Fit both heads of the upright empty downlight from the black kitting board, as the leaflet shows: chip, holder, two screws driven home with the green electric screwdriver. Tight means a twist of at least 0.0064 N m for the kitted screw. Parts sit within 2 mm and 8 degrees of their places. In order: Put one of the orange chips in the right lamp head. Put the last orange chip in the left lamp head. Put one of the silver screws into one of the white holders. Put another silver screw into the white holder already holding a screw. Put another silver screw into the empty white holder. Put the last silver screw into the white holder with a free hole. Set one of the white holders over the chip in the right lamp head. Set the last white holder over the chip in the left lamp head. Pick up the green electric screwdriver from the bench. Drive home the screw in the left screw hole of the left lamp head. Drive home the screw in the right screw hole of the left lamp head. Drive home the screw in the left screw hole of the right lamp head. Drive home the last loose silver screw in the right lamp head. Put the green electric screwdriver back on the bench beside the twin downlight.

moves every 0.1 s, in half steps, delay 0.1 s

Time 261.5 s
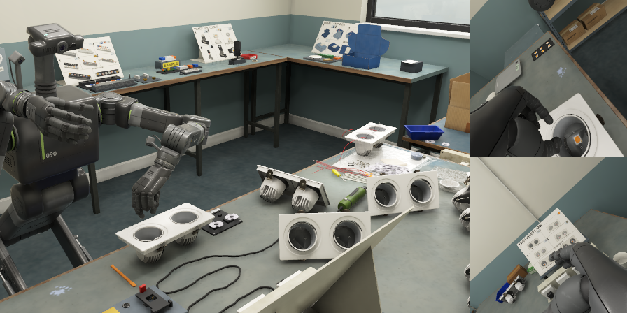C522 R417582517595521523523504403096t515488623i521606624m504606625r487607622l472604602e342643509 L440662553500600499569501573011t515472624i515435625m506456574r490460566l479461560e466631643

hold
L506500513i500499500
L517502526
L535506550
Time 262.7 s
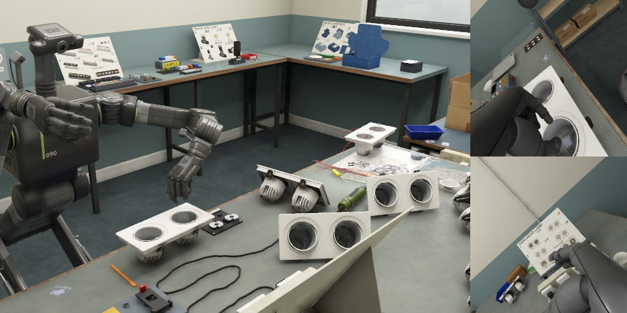C522 R417582517595521523523504403096t515488623i521606624m504606625r487607622l472604602e341643509 L462667583499600499570501572012t515472624i516434625m506456574r490460566l479461560e469634672

L562516589502502499500e491498564
L554524577
L540532561500502500500
L525546538
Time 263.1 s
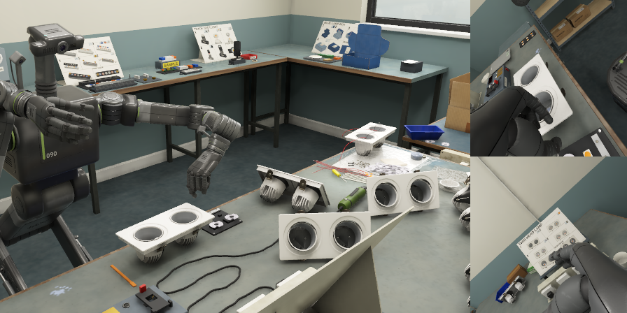C522 R417582517595521523523504403096t515488623i521606624m504606625r487607622l472604602e342643509 L474670600499600499571501571012t515472624i516434625m506456574r490460566l479461560e468634685

L512548519
L502542506
L498528501
L498514501
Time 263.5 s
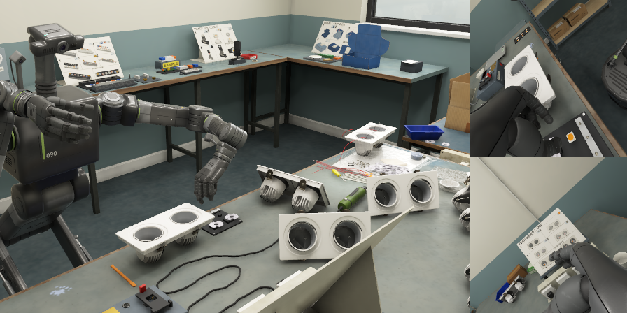C522 R417582517595521523523504403096t515488623i521606624m504606625r487607622l472604602e342643509 L478680605499600499571501570012t515472624i516434625m506456574r490460566l479461560e466637689

hold
hold
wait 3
L497496499
L495496497
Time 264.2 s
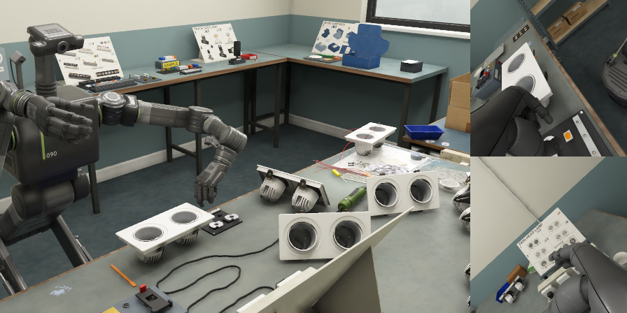C522 R417582517595521523523504403096t515488623i521606624m504606625r487607622l472604602e342643509 L478682605499600499571501570012t515472624i516434625m506456574r490460566l479461560e466638689

hold
hold
hold
L498512501
L497528499
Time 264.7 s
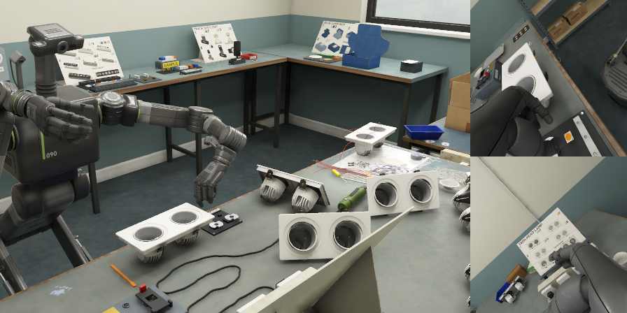C522 R417582517595521523523504403096t515488623i521606624m504606625r487607622l472604602e342643509 L478681605499600499571501570012t515472624i516434625m506456574r490460566l479461560e466638689

L497546499
L497552499
L498552501
L498544501e497510497
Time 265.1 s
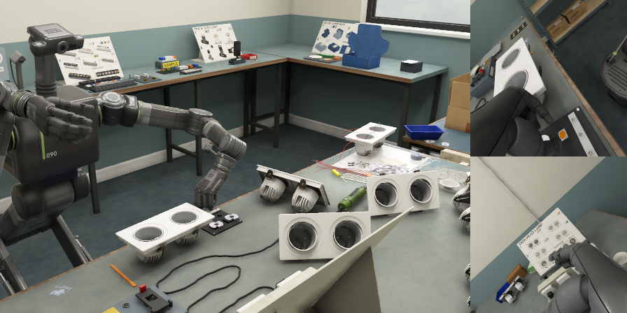C522 R417582517595521523523504403096t515488623i521606624m504606625r487607622l472604602e342643509 L478689604499600499571501570012t515472624i516434625m506456574r490460566l479461560e465641689

L498530501
L498518501
L498508501
hold
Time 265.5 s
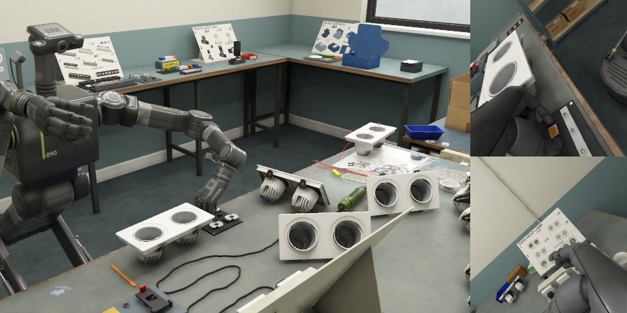C522 R417582517595521523523504403096t515488623i521606624m504606625r487607622l472604602e341643510 L478696604499600499571501570012t515472624i516434625m506456574r490460566l479461560e465642688

Lt499500500
hold
hold
Lt500495500i500504500
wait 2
Lt500496500i500504500
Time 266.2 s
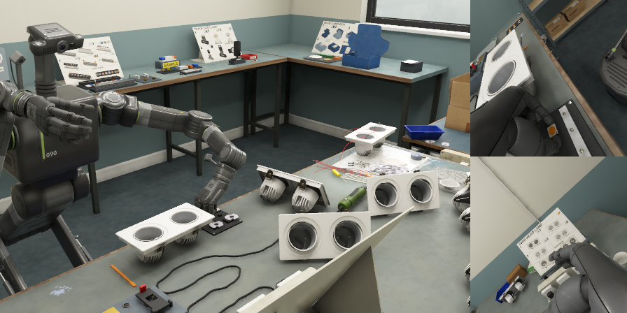C522 R417582517595521523523504403096t515488623i521606624m504606625r487607622l472604602e341643509 L478697604499600499571501570007t515469624i516437625m506456574r490460566l479461560e465643688

Lt499496500i500504500
Lt500498499i500502499m500500499r500500499
Lt500498499m500500498r500500498l500500498
Lm500500497r500500497
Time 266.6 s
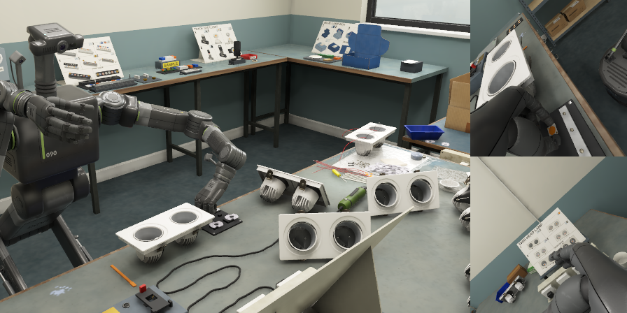C522 R417582517595521523523504403096t515488623i521606624m504606625r487607622l472604602e341643509 L478697604499600499571501570005t515468625i515439626m506456574r490460566l479461560e465642688

L497496499t500497499l500500498
L497492499
L498478501
L498458501
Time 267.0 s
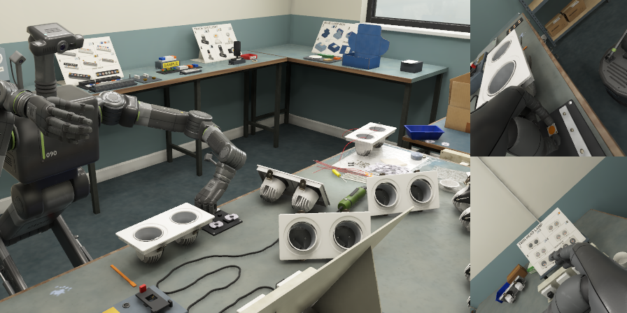C522 R417582517595521523523504403096t515488623i521606624m504606625r487607622l472604602e341643509 L478696604499600499571501570005t515467624i515438625m507456572r490460563l478461557e465642688

L498430501
L498408501
L494398494
L487402479
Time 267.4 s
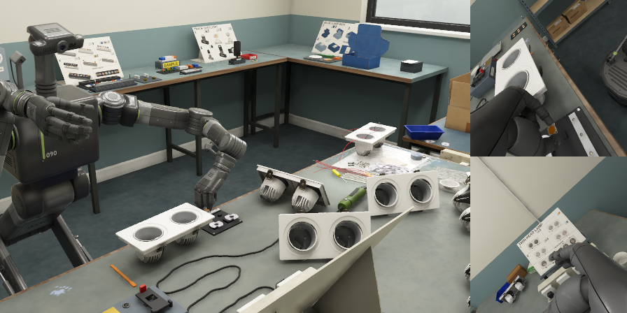C522 R417582517595521523523504403096t515488623i521606624m504606625r487607622l472604602e341643509 L478682604500600499571501570005t515467624i515438625m507456572r490460563l478461557e466637689

L476416457501498502500e514472464
L462434434
L455446418500496500500
L448454409
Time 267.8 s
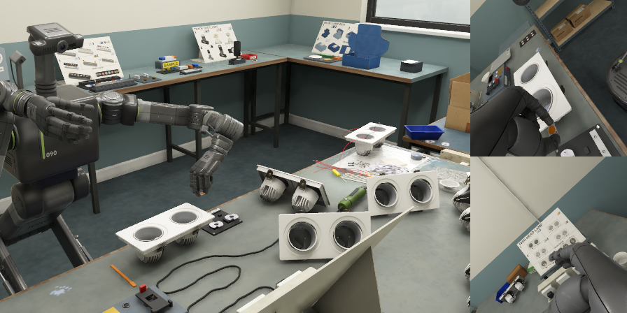C522 R417582517595521523523504403096t515488623i521606624m504606625r487607622l472604602e341643510 L474668597499600499570501571005t515467624i515438625m507456572r490460563l478461557e468634683

L452460415
L457472425500498500500
L470484446
L482498470
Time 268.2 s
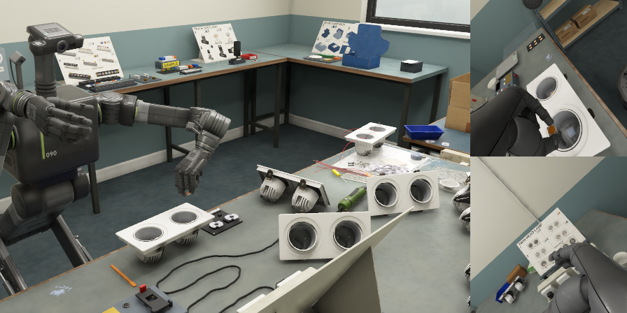C522 R417582517595521523522504403096t515488623i521606624m504606625r487607622l472604602e341643510 L465661580499600500570501572005t515467624i515438625m507456572r490460563l478461557e470632668

L493502490
hold
hold
hold
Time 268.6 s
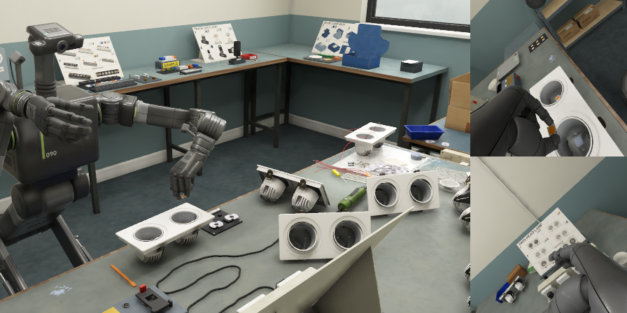C522 R417582517595521523523504403096t515488623i521606624m504606625r487607622l472604602e341643510 L463661576499600500569501572005t515467624i515438625m507456572r490460563l478461557e470632665

L498498501
L498500501
L498512501e501500504
L498528501
L501544502
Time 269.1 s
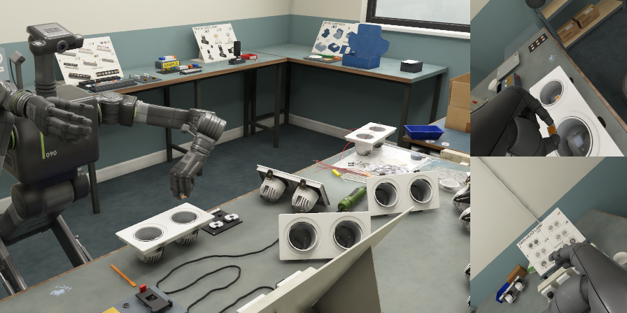C522 R417582517595521523523504403096t515488623i521606624m504606625r487607622l472604602e341643509 L463663576499600500569501572005t515467624i515438625m507456572r490460563l478461557e470633665

L499552503
L499556503
L498558501
L500554500
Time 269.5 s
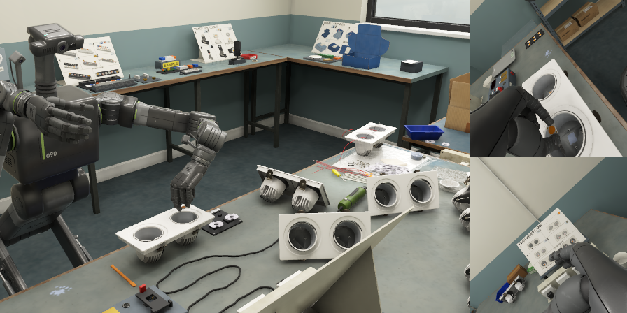C522 R417582517595521523523504403096t515488623i521606624m504606625r487607622l472604602e342643509 L463673577499600500569501572005t515467624i515438625m507456572r490460563l478461557e469638667

L498548501
L498538501
L498530501
L498520501
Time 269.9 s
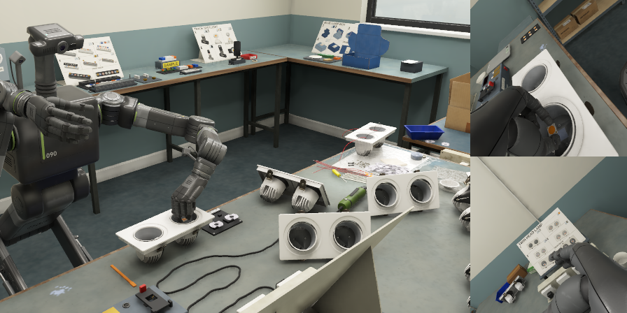C522 R417582517595521523523504403096t515488623i521606624m504606625r487607622l472604602e342643509 L463683576499600500569501572005t515467624i515438625m507456572r490460563l478461557e468642667

L499514503
L499508503
hold
hold
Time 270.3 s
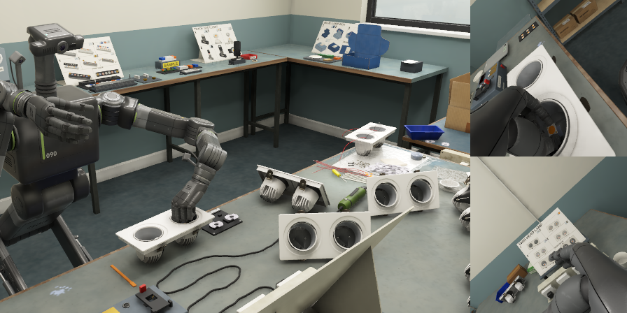C522 R417582517595521523523504403096t515488623i521606624m504606625r487607622l472604602e342643509 L463685577499600500569501572005t515467624i515438625m507456572r490460563l478461557e468643667

hold
Lt500499500m500500499
Lt500501500i500501500m501500500
Li500499500m500500501
Lt500501500i500498500m500500501
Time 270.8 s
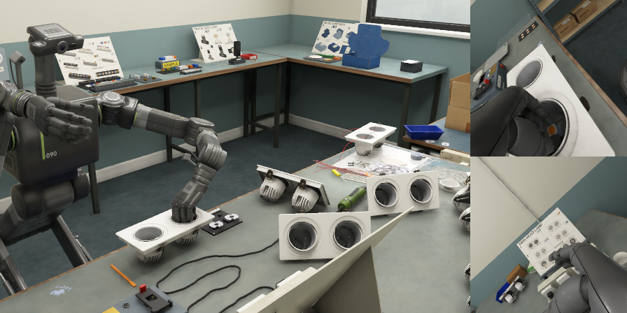C522 R417582517595521523523504403096t515488623i521606624m504606625r487607622l472604602e342643509 L463686577499600500569501572006t515468624i515438625m507456571r490460563l478461557e468643667

Lt500501500m499500500
hold
L498496501t500502500m500500501r500500501l500500501
L498492501
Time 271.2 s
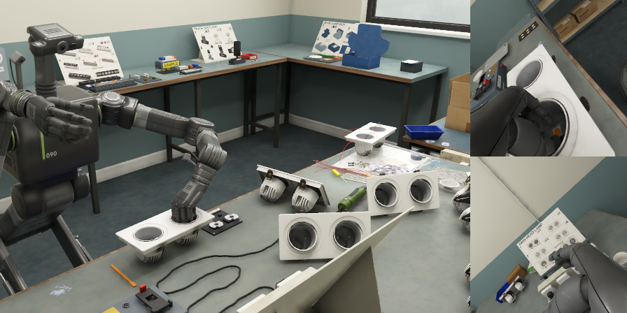C522 R417582517595521523523504403096t515488623i521606624m504606625r487607622l472604602e342643509 L463686577499600500569501572008t515469624i516436625m506456572r490460563l478461557e468643667

L498484501e502486499
L498474501
L498458501t500501500r500500501
L497442503m499500501l501500501
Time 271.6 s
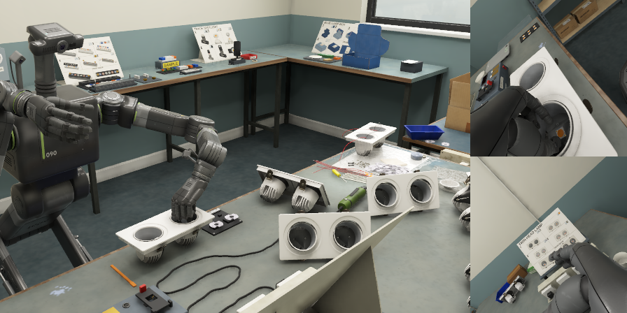C522 R417582517595521523523504403096t515488623i521606624m504606625r487607622l472604602e341643510 L463682576499600500569501572010t515471624i515436625m507456573r490460564l478461558e468641667

L498424501i499499500r500500502
L499412503
L498418501
L498436501
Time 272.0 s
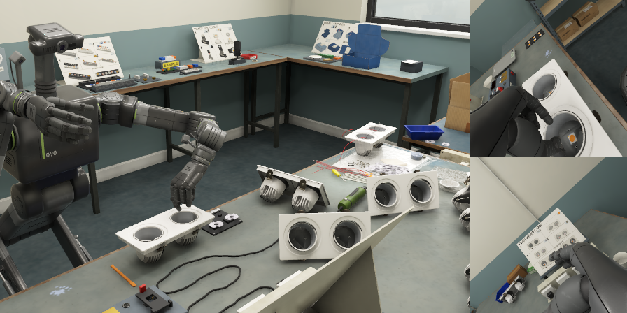C522 R417582517595521523523504403096t515488623i521606624m504606625r487607622l472604602e341643510 L463668577499600499569501572010t515471624i515435625m506456574r490460566l479461559e469636666

L498462501
hold
hold
hold
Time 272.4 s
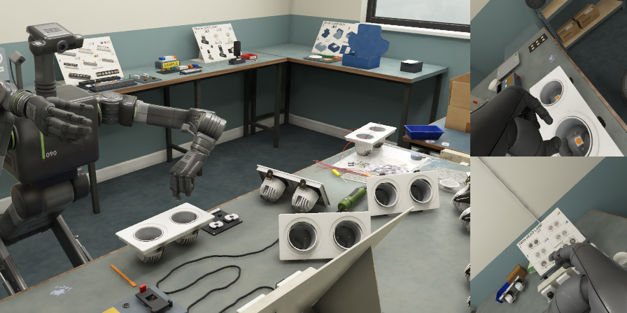C522 R417582517595521523523504403096t515488623i521606624m504606625r487607622l472604602e341643510 L463661577499600500569501572011t515471624i515435625m506456574r490460566l479461559e470632665

hold
hold
hold
L499498503
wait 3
Lt500502501i500498501
Lt500510502i499488502
Lt500524502i499474502
Lt501533499i500467499
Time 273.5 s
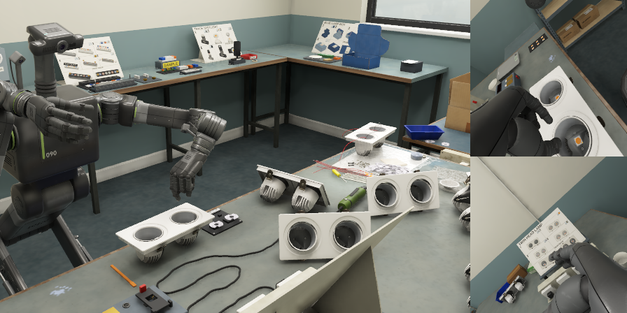C522 R417582517595521523523504403096t515488623i521606624m504606625r487607622l472604602e341643510 L463661577499600500569501572015t515474625i515432626m506456574r490460566l479461559e470632665

Lt501531497i501472496
hold
hold
hold
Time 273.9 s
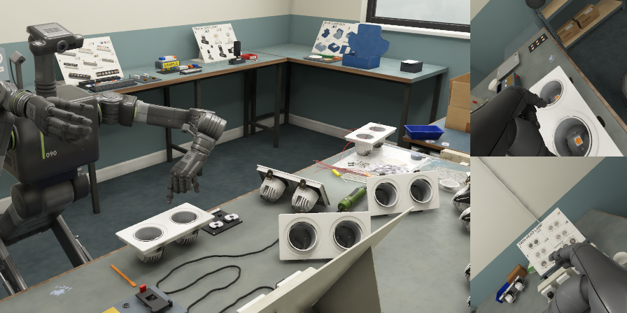C522 R417582517595521523523504403096t515488623i521606624m504606625r487607622l472604602e341643510 L463661577499600500569501572068t515510624i515398625m506456574r490460566l479461559e470632665

hold
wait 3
L500500506500494500500t500490501i500505500
L504502513500488500500t500484501i500511500
L510502526499478498500t500485499i500510500
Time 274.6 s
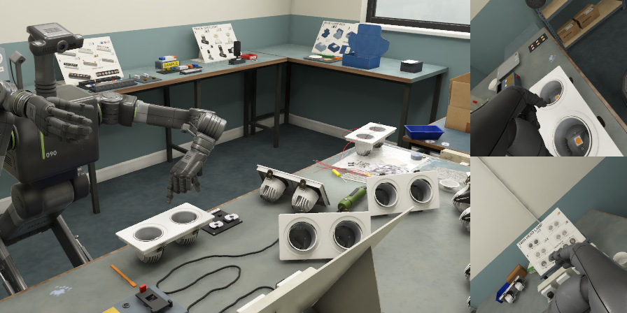C522 R417582517595521523523504403096t515488623i521606624m504606625r487607622l472604602e341643510 L463661577499600500568501573067t516510624i515400625m506456574r490460566l479461559e470632666

L515504535499470498500t500489493i500506498e499494557
L517506541500462500500t500488486i500507490
L518508545500458500500t500490485i500511483
L520506544500458500500t501490489i501510484
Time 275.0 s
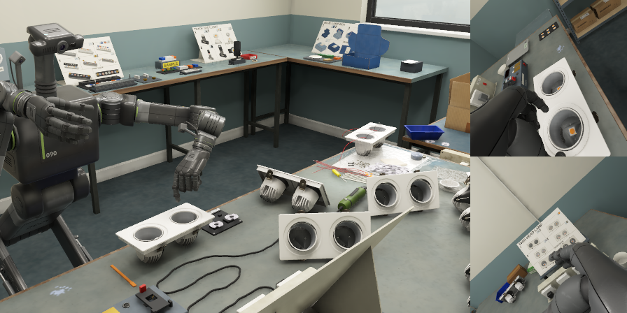C522 R417582517595521523523504403096t515488623i521606624m504606625r487607622l472604602e341643509 L466663583500600500553501585041t516491618i515413623m506456574r490460566l479461559e470632676

L520506544500458500500t501488494i501509491
L518506545500460500500i502510498
L518506545500458500500t501489500i501511500
L518506545500458500500i501511500
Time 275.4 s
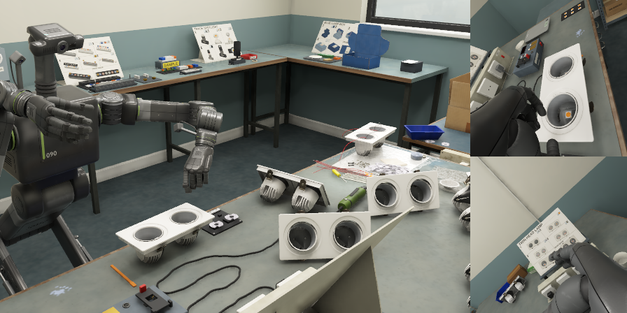C522 R417582517595521523523504403096t515488623i521606624m504606625r487607622l472604602e341643509 L470664591500600500527500596020t517477606i517427608m506456574r490460566l479461559e467631689

L520506544500458500500t500496500i500505500
L520506544500460500500t500497500i500504500
L518506545500460500500t499506499i500502499r500500499
L518506543500458500500t500505499i501504499m500500499r500499498l500500499
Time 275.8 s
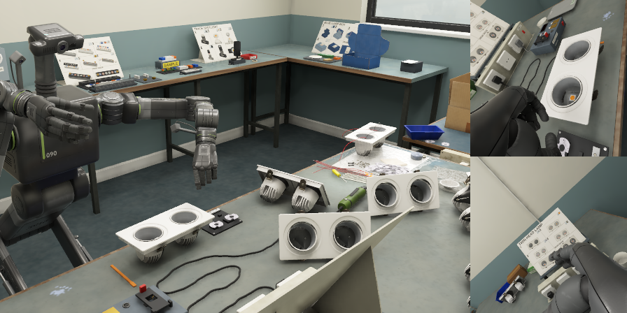C522 R417582517595521523523504403096t515488623i521606624m504606625r487607622l472604602e341643509 L474666600500600499499501600009t517470607i517436608m506456574r490460566l479461559e463629700

L518506543500458500500t500499500i500502500m500500501r500499500l500501500
L520506544500458500500t501497500i500501500r500500501l500500501
L518506545502458499500t501496500
L518506545502458499500t500500499i500501499
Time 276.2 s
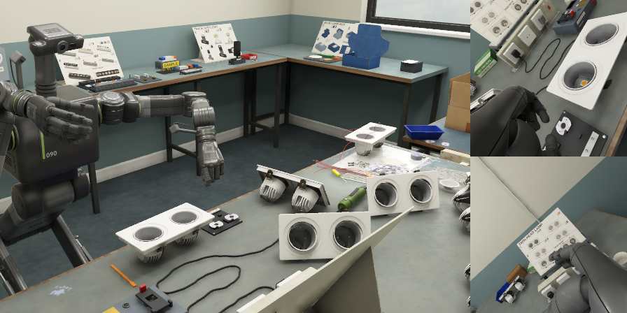C522 R417582517595521523523504403096t515488623i521606624m504606625r487607622l472604602e341643509 L479668610500600499468501595008t517471606i518438608m506457574r490460566l479461560e458627711

L518506543500460500500i500502499m500500498r500500498l500500498
L520506544500460500500t499500500i500501500m501500500r500500499l501500500
L518510543500460500500t500499500i500501500m500500499r500500499l501500499
L515520535502464499500m500500499r500500499l500500499
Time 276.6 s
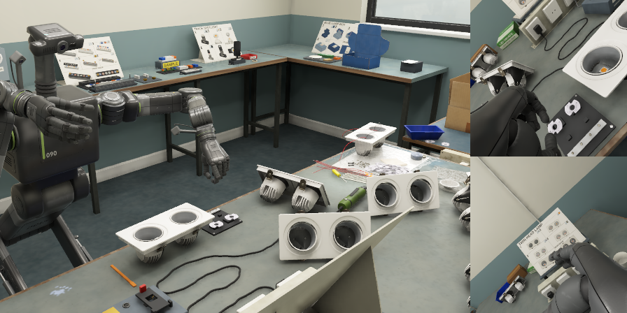C522 R417582517595521523523504403096t515488623i521606624m504606625r487607622l472604602e341643509 L483670618500600500443500582008t517470606i518439607m506457573r490460565l479461559e454625717

L510532526502474499500t500499500m500500498r500500498l500500498
L505548517500484500500m500500501r500500501l500500501
L501562508t500499501i500499501m500500502r500500502
L499570503i500499500
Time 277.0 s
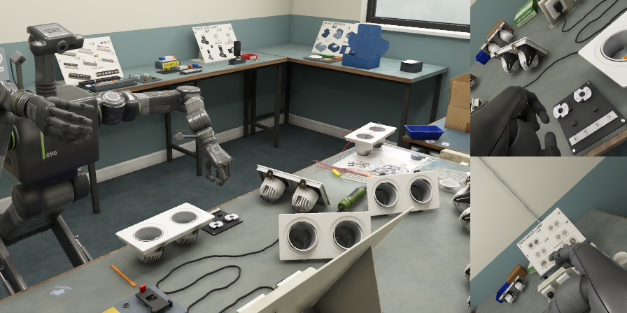C522 R417582517595521523523504403096t515488623i521606624m504606625r487607622l472604602e341643509 L485675623500600500431500572006t517469606i518439607m506457572r490460564l479461558e453625718

L498566501i500499500
L498550501
L498532501
L497514499
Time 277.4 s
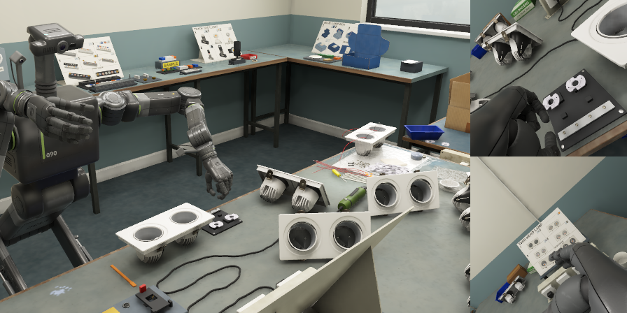C522 R417582517595521523523504403096t515488623i521606624m504606625r487607622l472604602e341643509 L486689623499600500430500571006t517468607i518438608m506457574r490460566l479461560e453628718

hold
hold
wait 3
L497494499
hold
